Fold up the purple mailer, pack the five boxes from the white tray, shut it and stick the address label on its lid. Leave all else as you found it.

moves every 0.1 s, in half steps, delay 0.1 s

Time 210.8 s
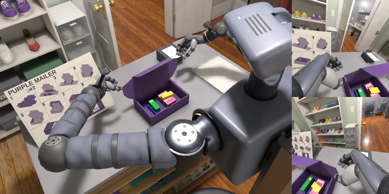C547 R526697505441568456441501581029t515525625i521569626m504569625r487569622l473571609e637679465 L450696454561567542557498418029t515475624i520431626m504431626r488431622l473429609e428642337

L500500500
R502500498500500500500
hold
hold
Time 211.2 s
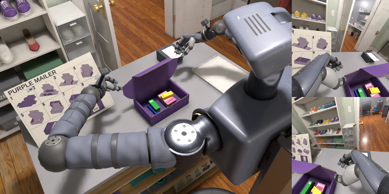C547 R525696506440567456443502582029t515525625i521569626m504569625r487569622l473571609e635679465 L450696454561567542557498418029t515475624i520431626m504431626r488431622l473429609e428642337

hold
hold
R500500500 L501498496
R500500500
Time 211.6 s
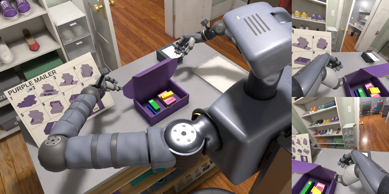C547 R525696506440567456443502582029t515525625i521569626m504569625r487569622l473571609e635679465 L450696454561567542557498418029t515475624i520431626m504431626r488431622l473429609e428642337

hold
hold
R484518486502500502500 L517518510502500500500
R470536471506500503500 L534536519506500503500
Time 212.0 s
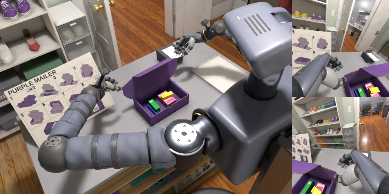C547 R525696506440567457443502582029t515525625i521569626m504569625r487569622l473571609e635679465 L450696454561567542558499418029t515475624i520431626m504431626r488431622l473429609e428642336

R464544467506500503500 L543542522
R468538471 L537536521504500503500
R480524481 L522524513
hold
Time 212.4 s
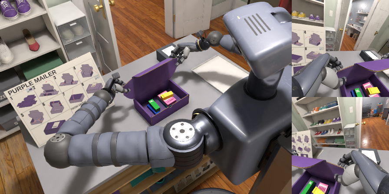C547 R517705500439567458443498582029t515525625i521569626m504569625r487569622l473571609e633684464 L459705458560567544557502418029t515475624i520431626m504431626r488431622l473429609e428648342

hold
hold
hold
hold
hold
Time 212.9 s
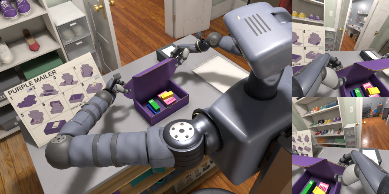C547 R517705499439567458443498582029t515525625i521569626m504569625r487569622l473571609e632685463 L459705458560567544557502418029t515475624i520431626m504431626r488431622l473429609e428650342

hold
R502498502
hold
R500500500
hold
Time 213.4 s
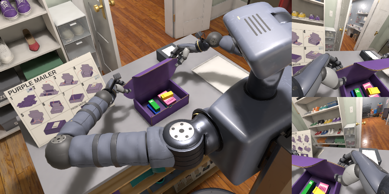C547 R517705500439567458443498582029t515525625i521569626m504569625r487569622l473571609e632685464 L459705458560567544557502418029t515475624i520431626m504431626r488431622l473429609e428650342

Rt500506500i500493500m500495500r500494500l500495500 Lt500495500i501506500m500506500r500505500l500505500
hold
Rt500506500i500493500m500495500r500494500l500495500 Li500506500m500506499r500505500l500505500
Rt500505500i500493500m500495500r500494500l500495500 Lt500496500i500506500m500506499r500505500l500505500
Rt500505500i500493500m500495500r500494500l500495500 Lt500496500i500506500m500506500r500505500l500505500
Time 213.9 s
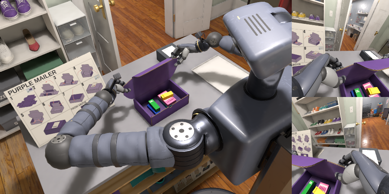C547 R517705499439567458443498582017t515531625i521562626m504564625r487563622l473566609e632685463 L459705458560567544557502418018t515470624i521437626m504438625r488436622l473434609e428650342

Rt500505500i500493500m500495500r500494500l500495500 Lt500496500i500506500m500505500r500505500l500505500
Rt500505500i500492499m500495500r501494500l500494500 Lt500496500i500506500m500505500r500505500l500505500
Rt500505500m500495500r500494500l500494500 Lt500496500i500506500m500505500r500505500l500505500
Rt500505500i500498499m500494500r500495500l500494500 Lt500496500i500506499m500505500r500505500l500505500
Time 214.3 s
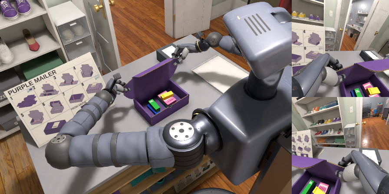C547 R517705499439567458443498582004t515537625i521553626m504557626r487555622l472559610e632685463 L459705458560567544557502418006t515465624i521445626m504445625r487443622l473440609e428650342

Rt500501500m500494500l500495500 Lt500495500m500504500r500505500l500505500
Rt500505498i500496499m500499499l500494500 Lt500495500i500502500r500504500l500504500
Rt501512496i499492498m500500499r501497499 Lt500494498i499504499m500502499r500507500l500507500
Rt502519493i499490497m501499498r501496498 Lt501488495i499508497m501503498
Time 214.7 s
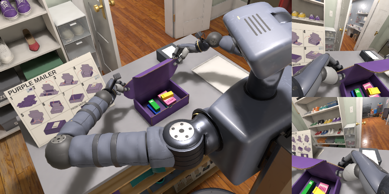C547 R517705499439567458443498582000t515538625i521552626m504553625r487552622l472551610e632685463 L459705458560567544557502418000t515463625i521447626m504448626r487448622l473446609e428650342

Rt502519493i499490496m501497498 Lt502483493i499510496m501505497r501504498
Ri499488495m500496498l500499500 Lr501504498
Rt501518493 Lt501482493i499510496
Rm500497499 Lr500502499
Lr501503499
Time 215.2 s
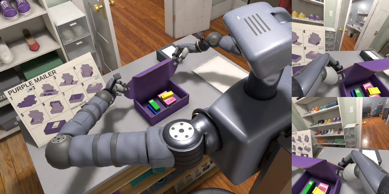C547 R517705499438567458443498582000t515539625i521552626m504553625r487552622l472549610e632685463 L459705458560567544557502418000t515462624i521449626m504449625r487450622l473451609e428650342

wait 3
L502500498
hold
L502498498
hold
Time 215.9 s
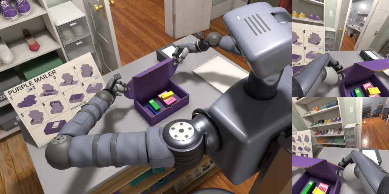C547 R517705499439567458443498582000t515539625i521552626m504553625r487552622l472549610e632685463 L459705458560567544557502418000t515462624i521449626m504449625r488450622l473451609e428650342

hold
R505502491502514502500 L509502493500488500500
R510502483504526503500 L516502484502474500500
R514502474502532502500 L519502480504466501500
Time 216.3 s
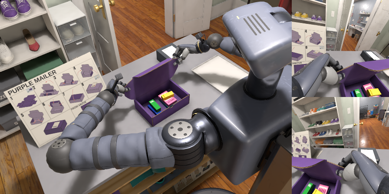C547 R518705499435567463449497586000t515539625i521552626m504553625r487552622l472549610e634685463 L460705457557567547562502422000t515462624i521449626m504449625r488450622l473451609e428653341

R510504471501538504500 L521504483506462503500m500503499r500504498
R506506471503542507500 L525504483506458501500
R503506468503542507500 L528506486508456499500e513550510
R499506465501544506500 L530506488508454499500t502483494r501506497e516550533
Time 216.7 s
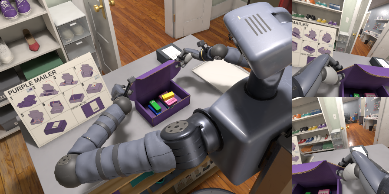C547 R520706494426565485475493597000t515539624i521552626m504553625r487553622l472549610e638692456 L463705453539566564582506443000t515462624i521449626m504449625r487450623l473451609e431665336

R495506465501544506500 L531506492508456499500
R491506466501544508500 L533506499508456499500
R486506470501544508500e439564443 L532506503508456499500
R484506471501544508500 L531506506508458497500
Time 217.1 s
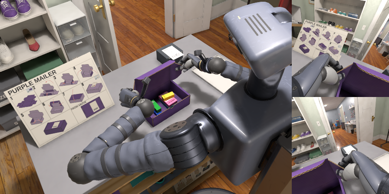C547 R521706489422561512509491599000t516540624i521554626m504553625r488550621l472549610e631707443 L468706452515561578596509475000t516461624i521448626m504449625r487452621l473451609e435676343

R481506475501542508500r500499500 L531506510508458497500r501502499
R477506477501542508500 L529506512508456497500e562570577
R475506476501542510500e416532450 L528504516508456497500e577578569
R479508477501536510500e434516468 L526506514508464499500t500484494r500499500e582574550
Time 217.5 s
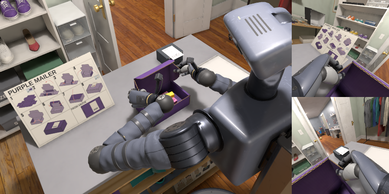C547 R518706485427556539542492591000t517541624i521555627m504552624r488549621l472549610e616718432 L472706453489555582599508508000t517461624i521446627m504449625r488454620l473451609e445690358

R491512479505520509500t500515494m500499499r500499500e476508481 L522512499508480501500e556552516
R503520476509504507500e517508480 L522520487509496505500e530534486
R510528471513498508500e542508474 L523528477513502510500t499486495e523534465
R515536468515496510500e551506471 L524538473516504512500e527538453
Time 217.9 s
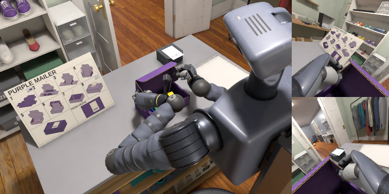C547 R519708482429548552554490583000t517541624i521556627m504553624r488548621l472549610e610721426 L475708451476549584597510523000t517461624i521445627m504449625r488453621l473451609e457702362

R517546468516496512500e555504467 L524548473518504513500e530538448
R514554472518496513500e553502467 L522554475518504513500e532536446
R512560475518496513500t498515494m500498500r500499499e544500472 L517558480518504515500e534532448
R509556481516496512500 L512554486514504512500t498486494e530526458
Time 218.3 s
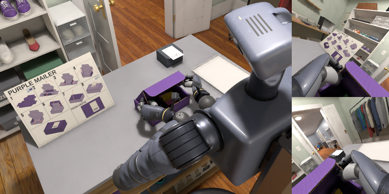C547 R523716475425534557555483582000t517541624i521556627m504553624r488548621l472549610e622722419 L479716444472533590596516524000t517461624i521445627m504449626r488453621l473451609e463710351

R501534490 L509532493507502507500
R498514498 L504512501502502502500
hold
hold
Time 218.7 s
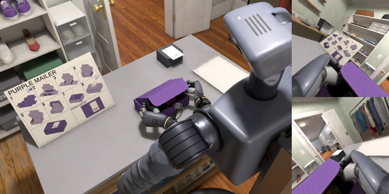C547 R524721474423526558555481581000t517540624i521556627m504553625r488548620l472549610e626722416 L481721443472526592595519524000t517461624i521446627m504449626r488453621l473451609e467713346

Rt498515494i499484494l501499499 Lt499490497i499509497m500502499
Lt500498500i500502500m500501500
Lt500501500i500499500m500499500r500499500l500499500
Lt500502500i500498500m500497500r500497500l500497500
L501504504t500504499i500497499m500496499r500496500l500496500
Lt500506500i500494500m500493500r500492500l500494500
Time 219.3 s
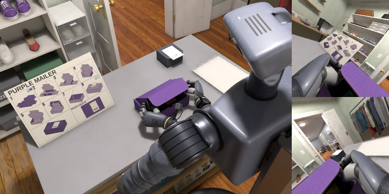C547 R525721474423527558555481581000t517540624i522556627m504553625r488547620l473549609e626722416 L481721443472527592595519523003t517463624i521442627m504446626r488451620l473449609e467713345

Lt499510500i500487499m500488500r500485501l499486500
Rt496515494i498484494 Lt499507500i499489498
R496506499500498498500 Lt499504500i499496498r500490501l500492500
Li500501500l500494500
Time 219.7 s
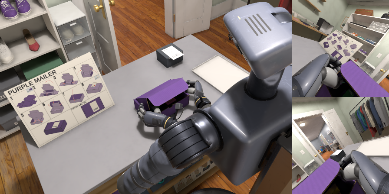C547 R524721474423526558555481581000t517540624i522555627m504552625r488547620l473549609e626722416 L481721443472527592595519523024t516472624i521431625m504435626r488437621l472436609e467713346

Li500503501
Ri498483494l500501500 Li500502500
hold
hold
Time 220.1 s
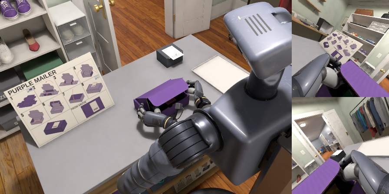C547 R524721474423526558555481581000t516540624i520555627m504552625r488547620l473549609e626722416 L481721443472527592595519523023t516472624i521434625m504434626r488434622l472432609e467713346

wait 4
L498502502
hold
hold
L514500460t499502500i500498500m500498499r500498500l500498500e521514454
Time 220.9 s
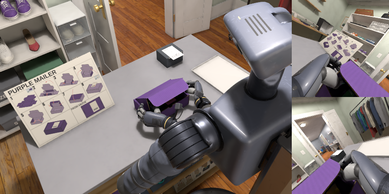C547 R524721474423526558555481581000t516540624i520555627m504552625r488547620l473550609e626722416 L481721443472527592595519523023t516472624i521434625m504434626r488434622l472432609e467713346

Rt496515494m500499499 L521500422498502500500t499511500i500490500m500490499r500489500l500489500e531518409
L489496422490510499500t500519500i500482500m500482500r500483500l499481500e487486405
L451488449478520499500t500525500i500476500m500481501r500477500l499477498e432446426
L437478491460532496500t500524500i500479500m500479501r500482500l500480495e401418456
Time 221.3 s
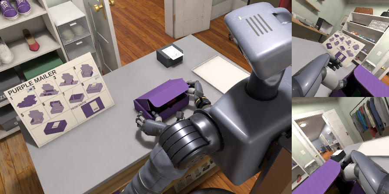C547 R524721474423526558555481581000t515539624i519554627m504552624r488547620l473550609e626722416 L480721429477533592597520517050t515486624i521421625m504420625r488421622l472416610e468714331

L442470524448544495500i500487500m500483500r500484499e397402485
L456468538446548496500t500508500i500492500r500490500l501494497e406400507
R500506500 L466470544448546497500r500494500
L469470546448544497500
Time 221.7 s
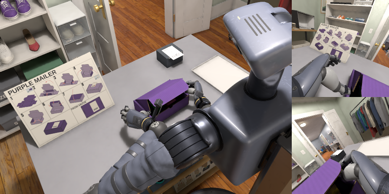C547 R524721474423526558555481581000t515539624i519554627m504552624r488547620l473550609e626722416 L470716434506565576596517478089t515506624i521402625m504401626r488401622l472401605e447694326

Ri500484494m500500501 L469472546448544497500
L475474551446544494500
L485478561444546494500l500501501
L503484567442550494500
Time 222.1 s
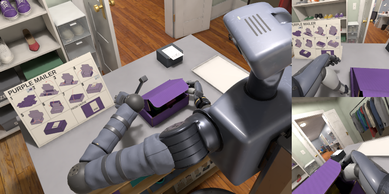C547 R524721474423526558555481581000t515539624i519554627m504552625r488547620l473550609e626722416 L465711443528588539583498445090t515506625i521401626m504400625r488400622l472400605e436679337

L521492566440552494500l499500500
L534498561440552496500l500499500
L540500560442552496500
L540502558444550496500e554456645
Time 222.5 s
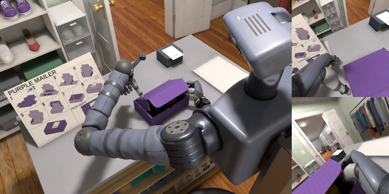C547 R524721474423526558555481581000t515539624i519554627m504552625r488547620l473550609e626722416 L470710455536592485556465425090t515506625i521401626m504400625r488400622l472401605e437672365

L537506554448546497500e568454635
L535508551456540498500e582462623
L551516556472524498500
L566524560490510501500
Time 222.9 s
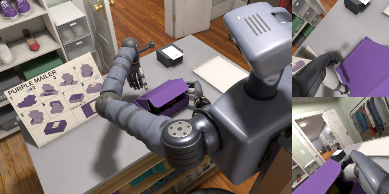C547 R524721474423526558555481581000t515539624i519554627m504552625r488547620l473550609e626722416 L479710466527577442530436429090t515506625i521401626m504400625r488400622l472400605e452663395

L570542548
L562554533
L536540515
hold
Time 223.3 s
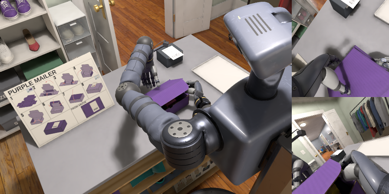C547 R524721474423526558555481581000t515539624i519554627m504552625r488547620l473550609e626722416 L493719475525576440529435430090t515506625i521401626m504400625r488400622l472400605e468665408

hold
L498500500500500500500
hold
hold
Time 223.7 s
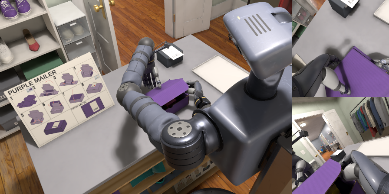C547 R524721474423526558555481581000t515539624i519554627m504552625r488547620l473550609e626722416 L494720475525576440529435430090t515506625i521401626m504400625r488400622l472400605e470666408

Rt497512496i500488495m500500499
Rt499504499i500496499m500500499
Rt500499500i500501500m500501500r500501500l500501500
Rt500498500i500502500m500502501r500503500l500502500
Rt499497500i499503500m500504501r500504500l500504500
Rt499496499i499505500m500505500r500505500l500505500
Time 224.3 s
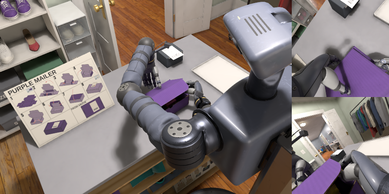C547 R524721474423527558555481582002t516537625i519555627m504553625r488548620l473550609e626722416 L494720475525576440529435430090t515506625i521401626m504400625r488400622l472400605e470666408

Rt499488499i500511498m500512500r500515501l499514500
Rt500490500i501517498r500514501
Rt500495500i502512497r500510501l500508500
Ri502504499r500505501l500506500
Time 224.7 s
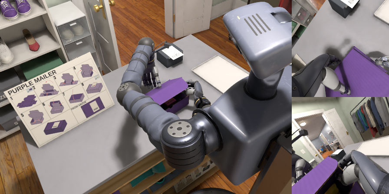C547 R524722474423527558554481582021t515528624i519563626m504564625r488562621l472563609e626722416 L493720475525576440529435430090t515506625i521401626m504400625r488400622l472400605e470666408

Ri501498501
hold
Ri500498500
hold
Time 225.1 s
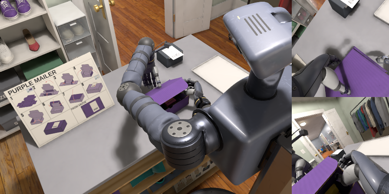C547 R524722474423527558554481582024t515527624i521567626m504566625r488566622l472568609e626722416 L493720475525576440529435430090t515506625i521401626m504400625r488400622l472400605e470666408

hold
R532500472 Lt500500499
R561502452498498498500
R570496476497486481500
R563486511497472465500e597442556 L502500498
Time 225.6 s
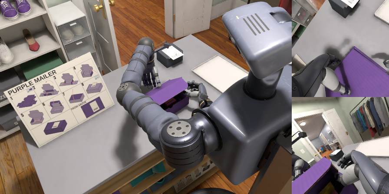C547 R531722468423528557554481582024t515527624i521566625m504566625r488566622l472568609e633720413 L493720475525576440529435430090t515506624i521401626m504400625r488400622l472400605e470666408

R544470529495464453500e588424591 L500508500502498500500
R524454528494458445500e562416604 L498514498502496502500
R502444512494456443500e532420605 L499516494504496503500t501499501
R488440496494456441500e497430605 L497516490
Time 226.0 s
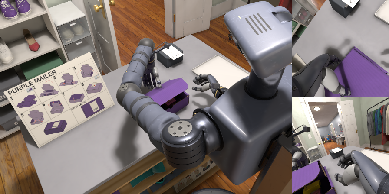C547 R541717471425556535523471593024t515527624i521566625m504566625r488567622l472568609e651705430 L494721475526576441530435430092t514508623i521401626m504400625r488400622l472400605e469666408

R478446483492456440500e466444598 L497512492504498501500t501497502
R472458472492456440500e441458591
R467468463492456440500 Lt501494502
R465476459492454440500
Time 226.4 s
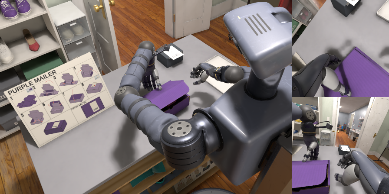C547 R538707468450586511479476595024t515528624i521566625m504566625r488567622l472568609e645693451 L493723474526578443532437429094t515510624i521401626m504400625r488400622l472400605e467668406

R464480455492454440500 Lt501493502
R460482452492458444500 Lt501492502
R453486445494466455500 Lt501492501
R446492440496476469500e383470526
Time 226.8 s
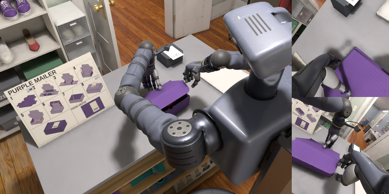C547 R531703457490599495443498582024t515527624i521566625m504566625r488567622l472568609e620687465 L493723474526578443531437429093t515509624i521401626m504400625r488400622l472400605e467668406

R436508440498488486500e400460520 Lt501493500
R430522450e416470508
R456520471500500500500e452490499 Lt500494501
R485508490
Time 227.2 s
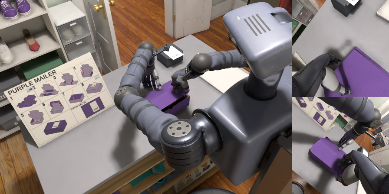C547 R518704445506600494434509575024t515527624i521566625m504566625r488567622l472568609e597681469 L493723474526577443531437429090t515505624i521401626m504400625r488400622l472400605e467668406

R500500500 L502502500t500496501
hold
Lt500497501
hold
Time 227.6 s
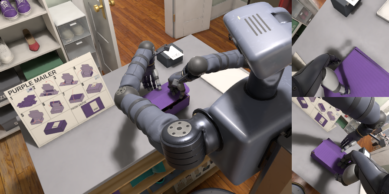C547 R517705444506600494435508575024t515527624i521566625m504566625r488567622l472568609e595681469 L493723474526578443531437429089t514504624i521401626m504400625r488400622l472400605e467668406

R501510496 L501502496t501498501
R503528490 L503502490
R504540488507500507500 L504502488t501499501
R501542492522500519500
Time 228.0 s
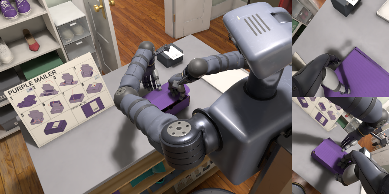C547 R517708443506600494435508575024t515527624i521566625m504566625r488567622l472568609e596682468 L494723473526578443532437429088t515504625i521401626m504400625r488400622l472400605e467668405

R500540498536500531500 Lt500501500
R502544502545502539500e540530486 Lt500502499
R499544506546500543500e539530481
R497538510547500541500m500503501e535532481 Lt499502499
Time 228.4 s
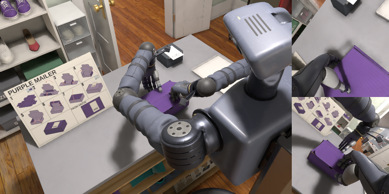C547 R516716443485597518437476574022t515528624i521565625m504564625r488567622l472568609e603688465 L494723472526578443532437429089t516504625i521399625m504400625r488400622l472400605e466669405

R492534511545500539500m500504501e525532477
R490532515545500539500e517528478
R492526513538500534500m500505501e508522483 L501504496506502503500i501504501
R495518509523500521500m500505502 L503508492515502508500
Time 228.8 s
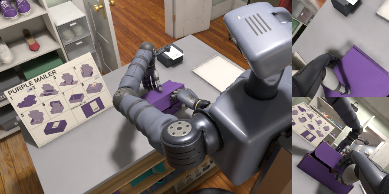C547 R514722446458576549450435558022t515527624i521565625m504564624r488567622l472568609e608695461 L494723472526578443532438429092t515506624i520397625m504400625r488400622l472400605e466669405

R497516506513500510500 L506510489523500511500i501505501
R500518500507500507500m500504502 L506510487527500512500i501505501
R502516498505500507500m500506502 L506514485527500512500e467512465
R502514498504500503500 L508516485525500510500e470510468
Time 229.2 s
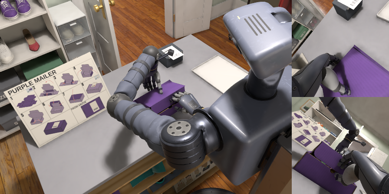C547 R514726446450564558458423548022t515527624i521565625m504564625r488566622l472568609e609698458 L494724471519588456536452420091t515506624i521400625m504400625r488400622l472400605e460671399

R500510500504500503500m500507502 L508516487521502509500i500504501
R500504502m500507502 L506514489515502506500
R497498504500500500500m500508502
Lt500501500
